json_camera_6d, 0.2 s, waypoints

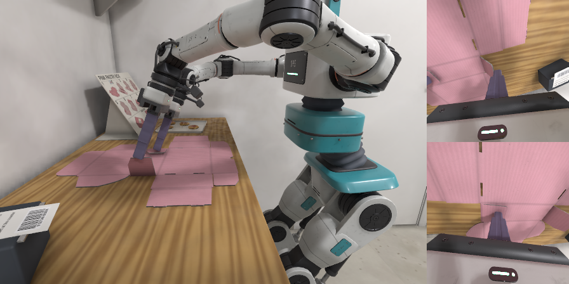R -195 16 839, -37 93 8, 3 10 -99, 0. L -188 29 609, -36 93 11, 3 13 -99, 0. Base. Camera 290, -1 -95 -30
{"right": {"position": [-0.195, 0.016, 0.839], "rotation": [0.930, 0.361, 0.063, 0.028, 0.102, -0.994], "gripper": 0.000}, "left": {"position": [-0.188, 0.029, 0.609], "rotation": [0.933, 0.351, 0.076, 0.032, 0.128, -0.991], "gripper": 0.000}, "base": [0.000, 0.000, 0.000]}

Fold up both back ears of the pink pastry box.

{"right": {"position": [-0.194, 0.025, 0.837], "rotation": [0.934, 0.352, 0.063, 0.031, 0.095, -0.995], "gripper": 0.000}, "left": {"position": [-0.190, 0.026, 0.641], "rotation": [0.930, 0.346, 0.125, 0.026, 0.274, -0.961], "gripper": 0.000}, "base": [0.000, 0.000, 0.000]}
